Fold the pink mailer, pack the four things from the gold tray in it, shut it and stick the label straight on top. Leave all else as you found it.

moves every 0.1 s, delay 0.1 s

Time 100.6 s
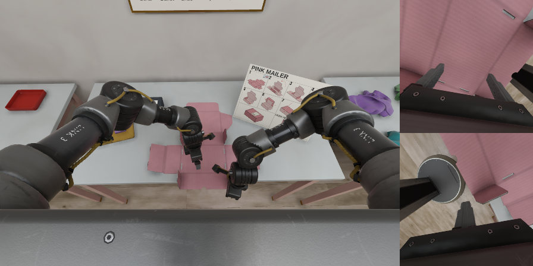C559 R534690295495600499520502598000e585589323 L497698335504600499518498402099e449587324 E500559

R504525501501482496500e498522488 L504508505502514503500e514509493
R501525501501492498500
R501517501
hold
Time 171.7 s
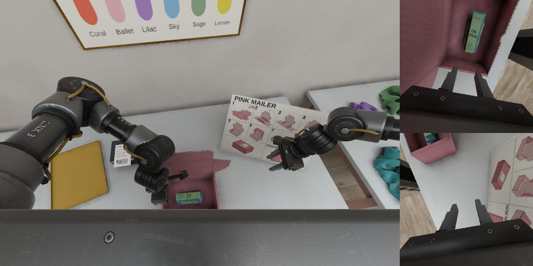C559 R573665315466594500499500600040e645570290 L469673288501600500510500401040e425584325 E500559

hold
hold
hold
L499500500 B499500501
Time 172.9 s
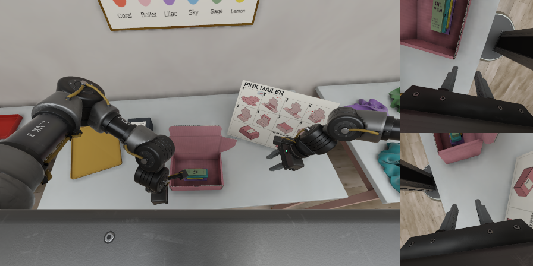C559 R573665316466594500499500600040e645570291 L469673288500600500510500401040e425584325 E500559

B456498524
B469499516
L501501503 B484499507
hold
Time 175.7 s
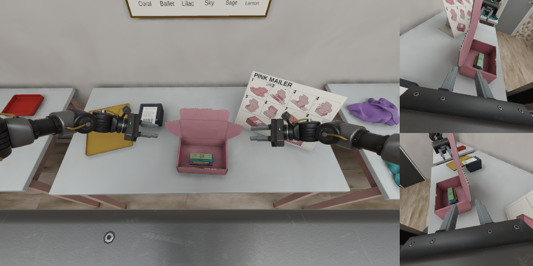C559 R557662349412542520522500598040e637589288 L454663353589545511512500401040e374585297 E500559

hold
hold
hold
hold
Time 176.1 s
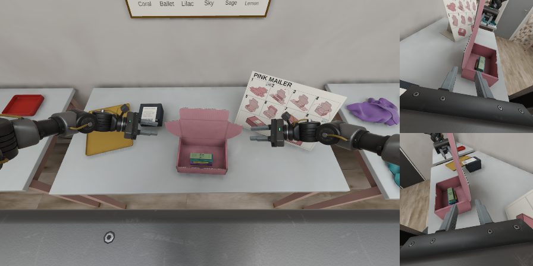C559 R557662349412542520523500597040e637589288 L454662355590542511512500401040e376588298 E500559

hold
L501499500
hold
hold
hold
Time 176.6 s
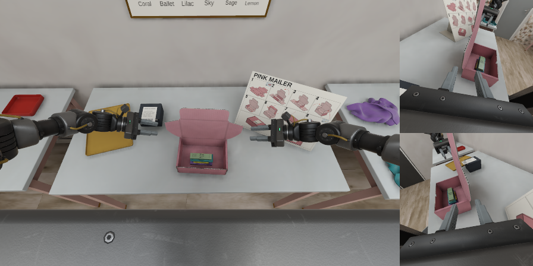C559 R557663349412542520523500597040e637589288 L454662355590542511512500401040e376588298 E500559

R482500504 L518500502
R465500509500499500500 L535500503
R454499511 L546500504
R460500511500500500460 L540501504500500500460
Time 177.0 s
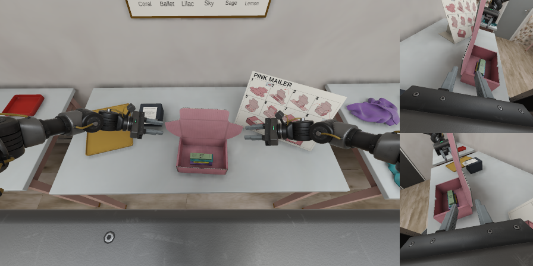C559 R549663351412542520522500598040e635591291 L462662356590542511512500401040e378589300 E500559

R474500506 L526500503
hold
L502499499
R500499499
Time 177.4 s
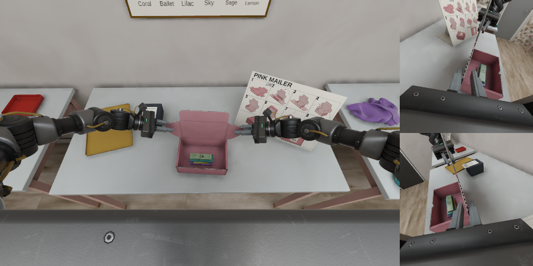C559 R540663353412542520522500598007e629594294 L471662356590542511512500401013e383591302 E500559

hold
R500500500500502500500 L500501500500497500500
R498500497500513500500e509505485 L501501497500487500500e487505485
R496500493500525500500 L503501492500475500500
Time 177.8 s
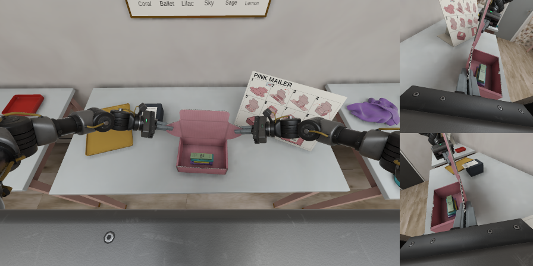C559 R540663353412542521523500597002e629594294 L471662356590542513514500401002e383592302 E500559

R494500488500533500500 L504501488500467500500
R493500488500535500500 L505500488500464500500
R491499491500535500500 L507500490500465500500
R491500494500535501500 L508500493500465499500e508533473
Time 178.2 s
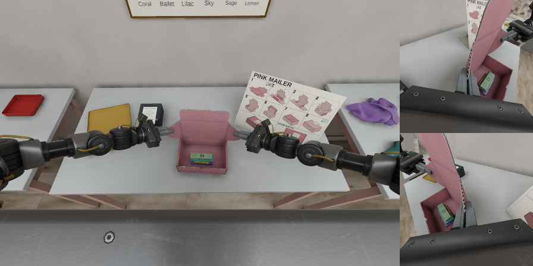C559 R539662350432543559565499576002e633603279 L472662353573542553558501419002e376601287 E500559

R490500495501535501500 L509501494500465499500
R490500495501534501500e458550476 L510500493500466499500
R489499495501534501500e442554477 L511500494500466499500
R488500496500534501500 L511500495500466499500
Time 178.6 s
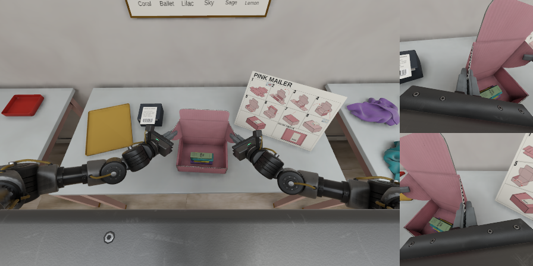C559 R536662348461542582590499544002e625616271 L475662350546542578586501449002e381612279 E500559

R488501497500534501500 L511501496500466499500
R489501498500530501526 L510501496500470499526
R496501498500508501500e473513488 L503501497500492499500
R504500499500484501500e547481504 L496500500501517499500
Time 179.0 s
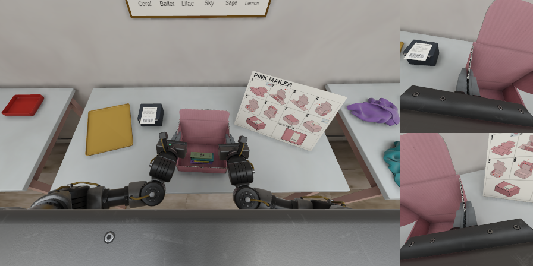C559 R532662347498542591600499503004e594635262 L479662349510542590599500488003e409632270 E500559

R513499500501467500500e594455517 L488500502501533500500
R514500499500463500500e596441525 L487501500500537500500
R516501497499462500500 L484501499499538500500
R519502495499462500500 L481501497499538500500
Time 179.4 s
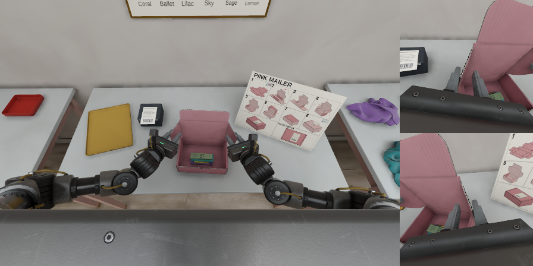C559 R536662346460541582590499544028e623619268 L474662349547541578585501447028e383614277 E500559

R526501493499461500500 L473500496499538500500
R532501492499461500540 L467501496498538500540
R531501498498462500540 L469500502498538500540
R525501507498462500540 L476501510499538500540
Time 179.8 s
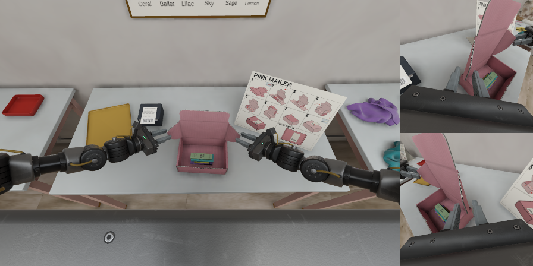C559 R547663345427542554559498581029e639599275 L464663349578542547552501414037e370597283 E500559

R515500519498462500540 L488500520499538500536
R507500525499463500528 L496500526499537500500
R501500525499469500500 L502499526499532500500
R500499520499476500500 L502498521499524500500
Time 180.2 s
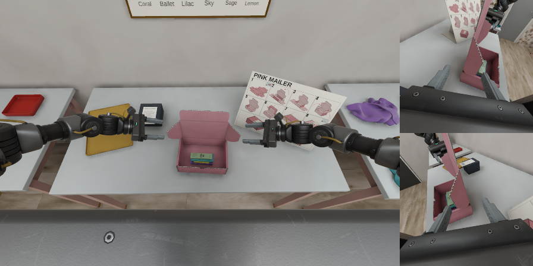C559 R550663352411542516517499598072e632592292 L461663356591542508508500400073e381590301 E500559

R500498511500485500500 L502497511500514501500
R500497504 L501497504
L500499499500502500500
hold
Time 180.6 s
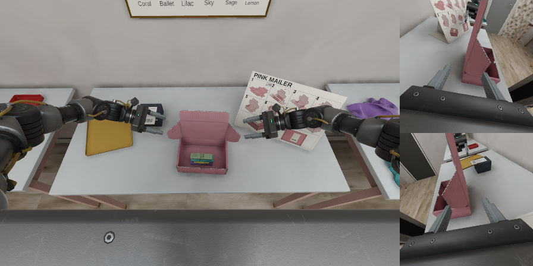C559 R551663355409542504504500600072e626590300 L461663359590542496496500400073e388588308 E500559

L500500500
hold
hold
R494500496 L506499496
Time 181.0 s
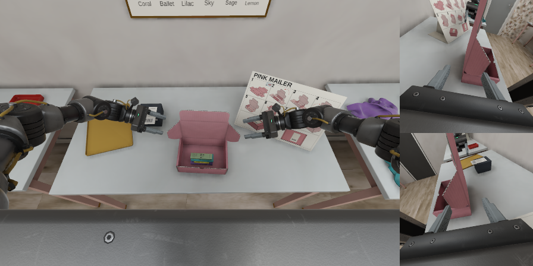C559 R550663355409542504504500600072e626590300 L461663359591542496495500400073e389588309 E500559

R489499493 L511499492
R488500494 L512499493
R490500497 L510500496
R488501495e500499500 L512500494
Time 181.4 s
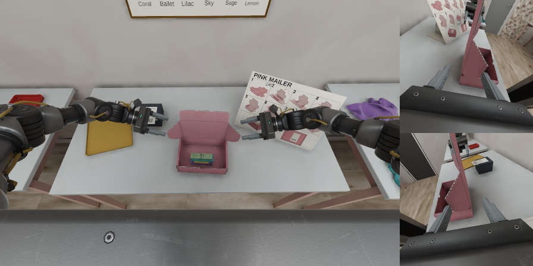C559 R547662354409542504504499600072e626590300 L464662358591542496495500400073e388588309 E500559

R483500490 L516500488
R479499487 L520499485
R477499489 L521499486
R476500493 L523500490
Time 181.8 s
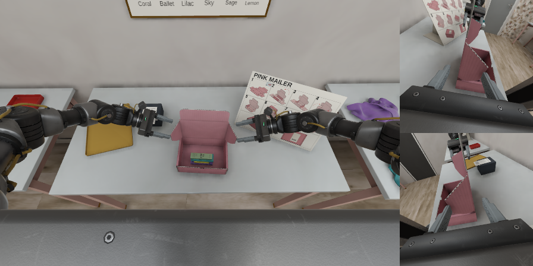C559 R541662350409542504504499600072e626591300 L471662353591542496495500400072e388589307 E500559

R474500498 L525500495
R468500503 L533500499
R465500507499500500460 L537500503500500500460e520504510
R473500508500500500460 L528500505500500500460
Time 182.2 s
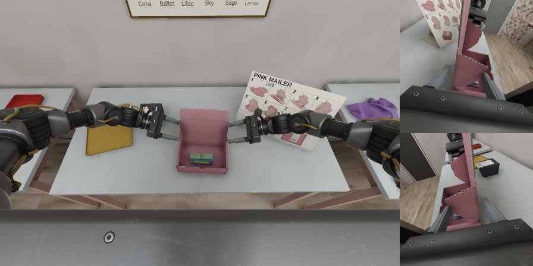C559 R530662350409542504504500600072e623593301 L481662352591542496495500400072e390591308 E500559

R487500509500501500460 L513500508500500500460
R499500509500501500460 L502500509500499500460
R500499508500500500460 L501500507500500500460
R500499506500500500490 L500500505501500500490
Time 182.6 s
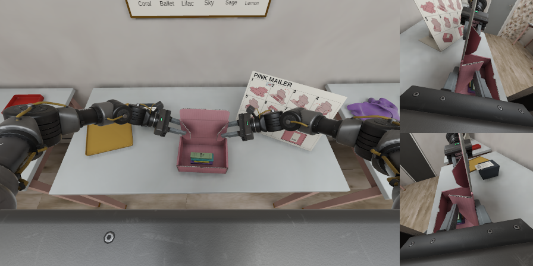C559 R525662353409542504504500600031e618595304 L486662355591542496495500400027e396592311 E500559

R500500503500500500476 L500500502501500500490
L500500500500500500495
L500500499500500500494
L500500500500500500477
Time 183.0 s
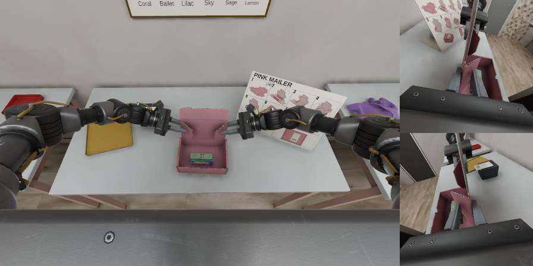C559 R525662354409542504504500600012e617594305 L486662356591542496495500400010e397591312 E500559

hold
hold
hold
hold
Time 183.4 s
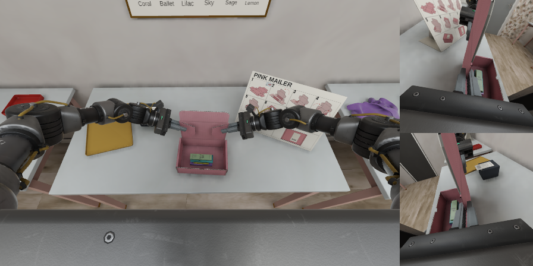C559 R525662354409542503503500600005e617594305 L486662355591542495494501400006e397591312 E500559

R500501495507502499500 L500501495506498500500
R499502488515502499500 L500502488514498499500
R499504480525502498500 L499504480524498499500
R498506476530502498500 L499507476530499498500
R498510474534501499500 L499510475534499498500
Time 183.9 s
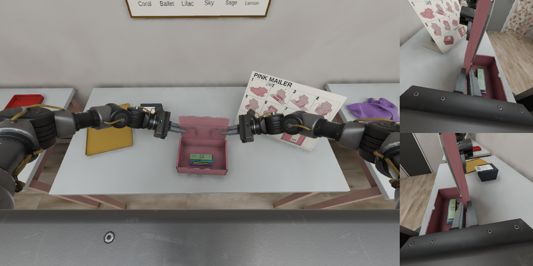C559 R525663350410542510503484599005e621595301 L486663352591542502494516402006e392592308 E500559

R498512475535501499500e512518470 L499513475535499497500
R498515476535501499500e506521472 L499515476534499497500
R498515478532501500525 L499515478531499497500
R499512484522501500500 L499511485521499497500
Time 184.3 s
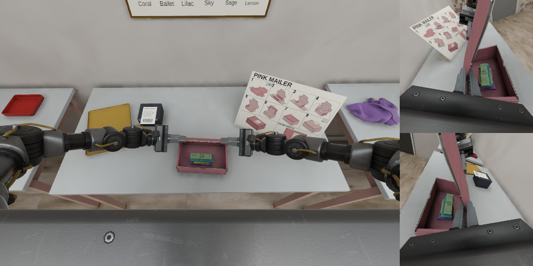C559 R525667341411536528502443582005e626601291 L486667343592536519494558419006e385599298 E500559

R501507489
R511500493 L500501499502499498500
R522496493
R530493492 L501500500
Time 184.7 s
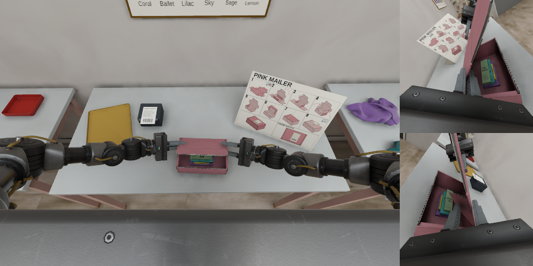C559 R526670336411530534502428569030e627605285 L485669339592530526496572431006e384603294 E500559

R529490490500500501470
R518475489
R503459488499500500500
R486456488491502500500 L500500500
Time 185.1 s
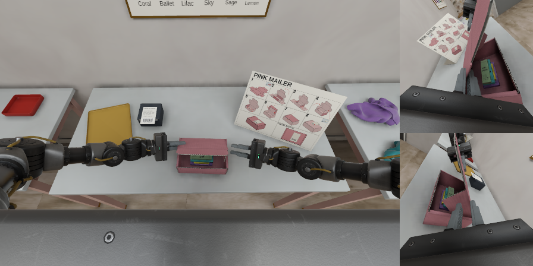C559 R536665332411530535503428569012e635600280 L485669339592530526496572431006e384603293 E500559

R475465488482504500500e506482510
R466476488474506500500
R461483489470506500500
R458487488467507500500
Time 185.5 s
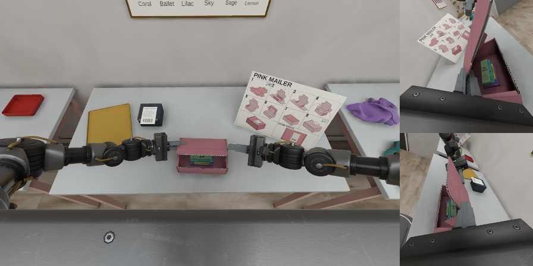C559 R528652328413536533507443582000e638593283 L485670339592530526496572431006e384603293 E500559

R458488488467507499500
R458487488467507499500
R460489489469507499500
R468496490479505500500
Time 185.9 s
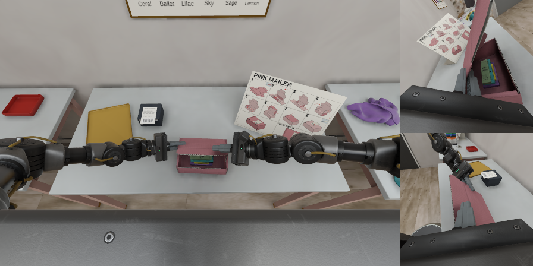C559 R512647323416549522515481597000e630594294 L485670339592530526496572431006e384603293 E500559

R476505489490504499500
R484516486496510496500e483518501
R489524482497518491500
R492531484496524488500
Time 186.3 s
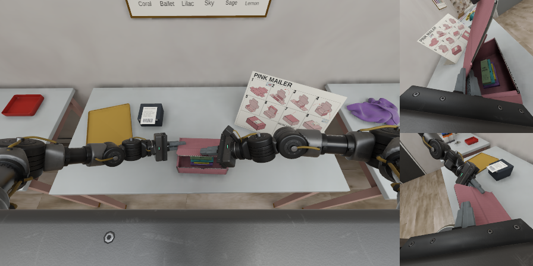C559 R502648319418555519523500597000e621597299 L485670339592529526496572431006e385604293 E500559

R492535489495526488500
R492536497494527489500 L501499501500498499500
R493535503493527490500 L502499500501498499500
R495533509493527492500 L502500499502499498500
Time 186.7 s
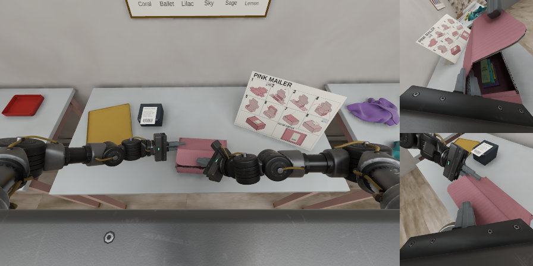C559 R499659315437567539552500585000e611611294 L485670339592530525495573432006e385603293 E500559

R495531513494525494500e464525492 L502501498504499498500
R495527512495522496500e467518497 L502502496505499498500
R496522510497518497500 L502502495506499498500
R497516509498513498500 L502502496505500498500e503505498
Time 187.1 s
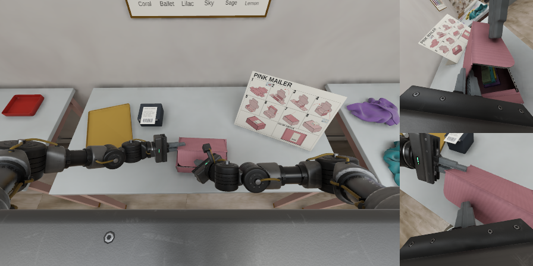C559 R497671319460576551579500561000e596621291 L485671338592528529496577437006e385605291 E500559

R499512508500508499500 L503501496503501498500
R500507506 L503499497501501498500
hold
R500502503500500500500
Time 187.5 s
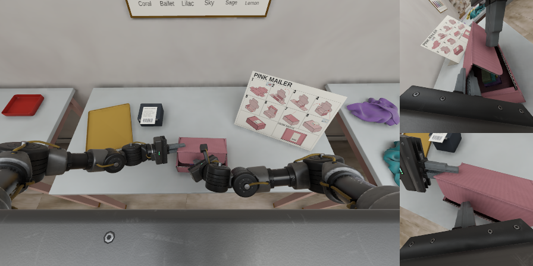C559 R497674321466576555585500553000e592622292 L485672338592527530496580440006e385606292 E500559

R500502502
hold
R500502501
R500503501500499500500 L502499498500501498500
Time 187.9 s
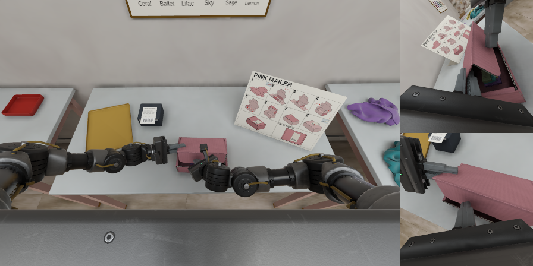C559 R497674321466576555585500553000e592622292 L485672337592527530496580440006e385606291 E500559

R500504502500498500500 L502500497502501498500
R500506501500497500500 L502502495505501498500
R500509500 L502505493509501498500
R499512498 L502508492512501498500
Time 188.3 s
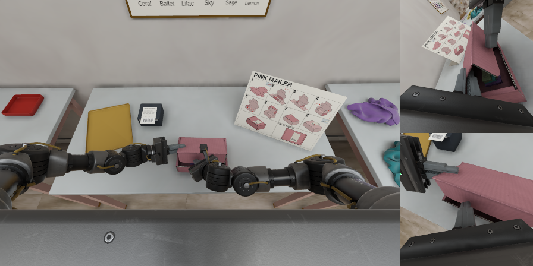C559 R497675321465577554583500555000e593623291 L485673337592525532497583444006e386607291 E500559

R499512497 L502510492513501498500
R499509497 L502511492513501498500
R500507497 L502511492513501499500
R500504498 L502510493511501500500
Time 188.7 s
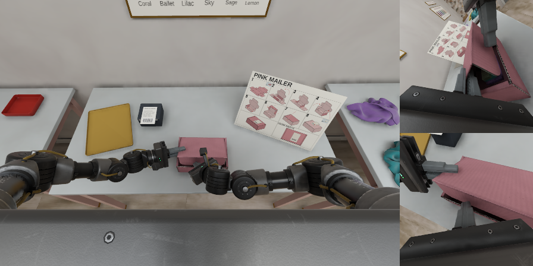C559 R497680319465577553583500556000e592623290 L485676335592517536498592460006e389613286 E500559

R500501499
R500499501 L501504496502502500500
hold
R500499503
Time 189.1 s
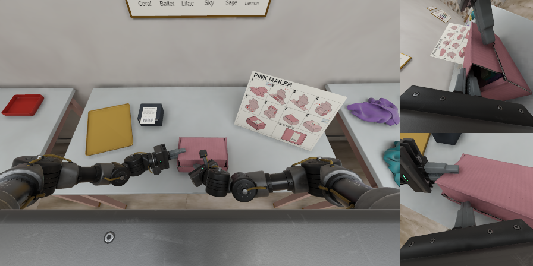C559 R497681318464577553583500556000e592624290 L485677335592515537498594466006e390615286 E500559

R501497502
R506487496501498500500
R511475491501497500500
R512466495499497500500e520492500 L500502498500501500500
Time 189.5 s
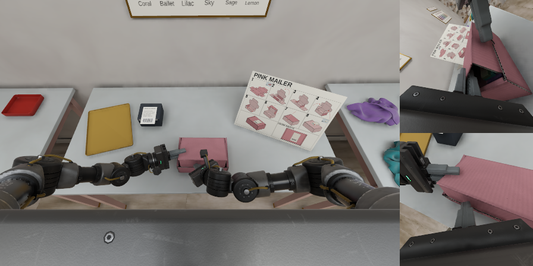C559 R498676316463577553582500557000e595622291 L486678334592515536498594466006e391615286 E500559

R508463505499497499500e517503485
R505470521499497499500e508516469
R505483530499497499500e495522466
R507495534498498499500e489517477
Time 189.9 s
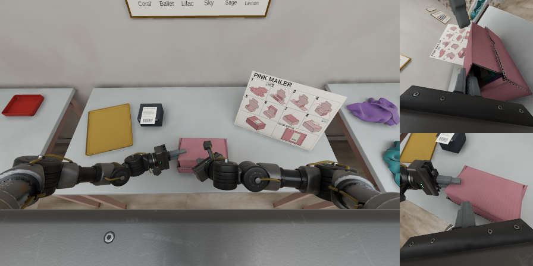C559 R500666320462578551580500560000e598624286 L485678334592516536497594466006e390615286 E500559

R507507526e494505493
R506516517499498499500
R504519506
R502515499 L499501499500500500527
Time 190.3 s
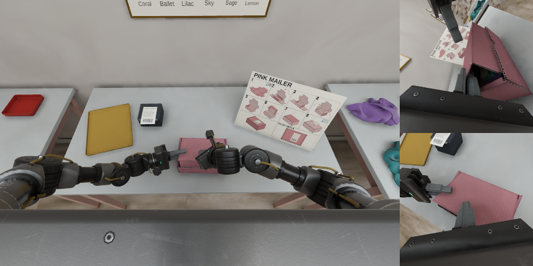C559 R503669329462579548579500562000e596627281 L486678334592515536498594466006e391615286 E500559

R501509496 L499502499
R500504498 L498503498
L496503499
L493503498
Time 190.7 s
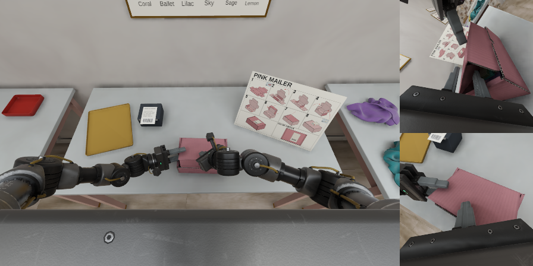C559 R503672329462579548578500562000e598627281 L485679334592515536498594466032e391615285 E500559

L487502496
L481501494
L478498493
L475497493500500500494
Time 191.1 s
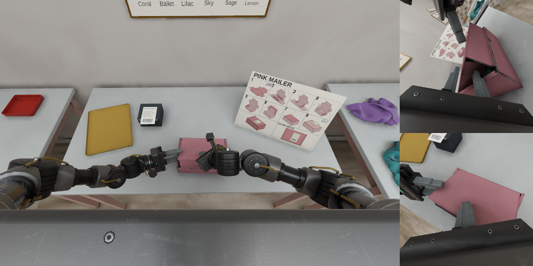C559 R503672328462579548578500562000e598627281 L479679332592515536498594466032e387614283 E500559

L465494491
R500501499 L458487491502498500500
R500508497 L463475489508490501500e466482480
R500515494 L474465490514481502500e470487474
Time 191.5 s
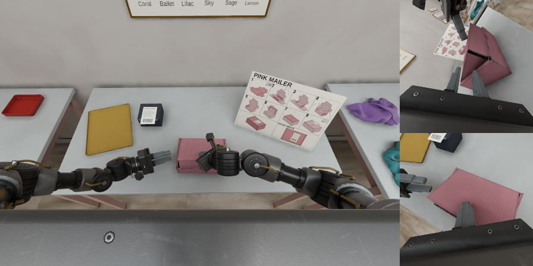C559 R503672328462579548578500562000e598627280 L467676329591515537498594467026e380610279 E500559

R500519493 L479464499516477503500
R501518494 L476470514514477504500
R501517496 L471483535509480503500
R501516498 L468493551504483502500
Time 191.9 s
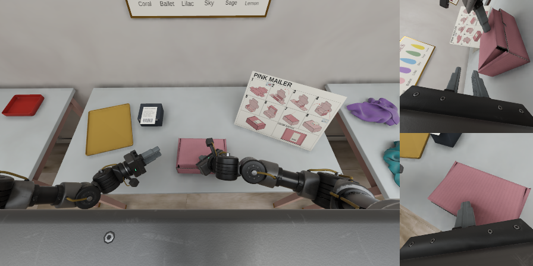C559 R503678327462579548578500562000e598627280 L458663330577510563500599485026e370606271 E500559

R500515498 L466500560501485502500
R500513499 L466501561500486502500
L465501560499486502500e508500515
R501500500500499499500 L466503557500486502500e512502516
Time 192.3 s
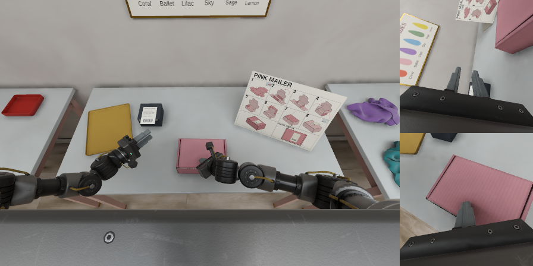C559 R503684325462579548578500562000e598628278 L445663352563510577500599487026e372606272 E500559

R504486504499494497500 L470513550500487502500e519510515
R509474510497487494500e505487520 L476525541500489501500
R515475517496480491500e505476540 L485535525499493501500
R521485521494475488500e501467552 L493540511
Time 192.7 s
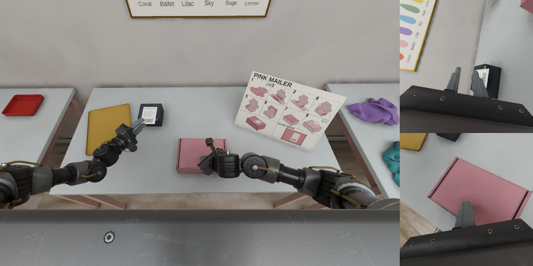C559 R505677328460582541569497573000e600624285 L433670371550511586500599487026e381612278 E500559

R524493524493472486500e496462555 L499540501
R526493525491469484500 L500535499
R527492526491467483500 L500524498
R528492526491466483500
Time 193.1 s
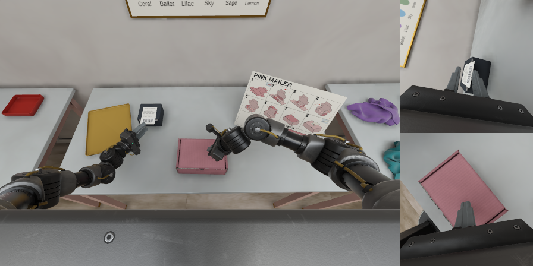C559 R513675336464591522540494591000e598614300 L433683371549512586500599486026e391620278 E500559

R525493523492469485500e480455545
R520494519493475487500e482457538
R514495513496484491500e486468526
R507496507498492495500 L500500499
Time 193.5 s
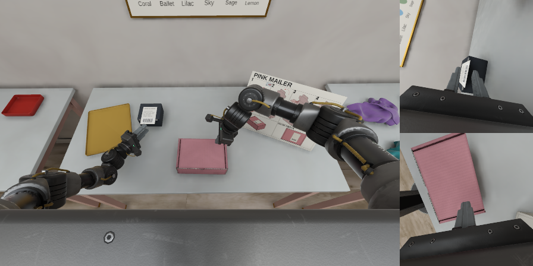C559 R522672345478598501501499600000e591595318 L433684371549512586500599486026e394622277 E500559

hold
L501500499
hold
hold
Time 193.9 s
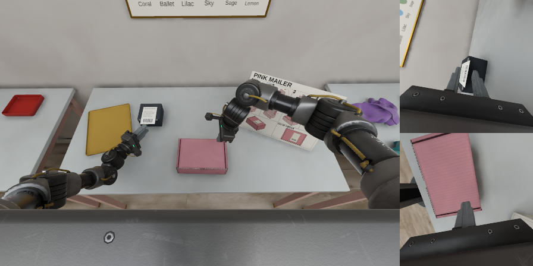C559 R523672346480598500499500600000e590594319 L433684371549512586500599486026e394622277 E500559

L500501502
L500503512
L500505523
L500505528
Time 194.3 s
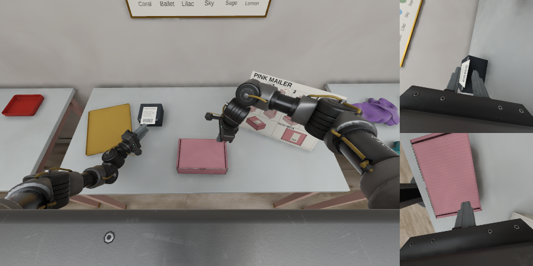C559 R523672346480598500499500600000e590594319 L433685375549512586500599486026e399624279 E500559

L500504525500500500474
L500502515
hold
hold
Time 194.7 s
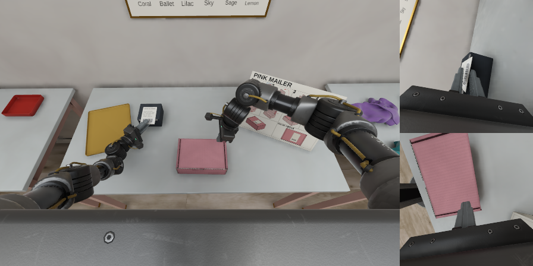C559 R523672346480598500499500600000e589594319 L433686381549512586500599486008e409626283 E500559

hold
hold
L500498500
L500488500500500500500
